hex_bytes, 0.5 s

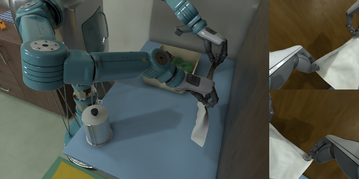R 226 492 452, 39 92 7, 86 -34 -39, 0, tips 12 47 122, 26 46 123, 3 55 126. L 315 484 649, 22 92 -33, -77 37 52, 0, tips 15 -40 125, 21 -49 125, 8 -49 126. Base. Camera 1582, 0 70 72, 100 0 0

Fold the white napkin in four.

79684C9B57507DA7F8FFF7F98107FA8008008008008008007957AF99885E7BA877FF7800800800800800800800800800800800800
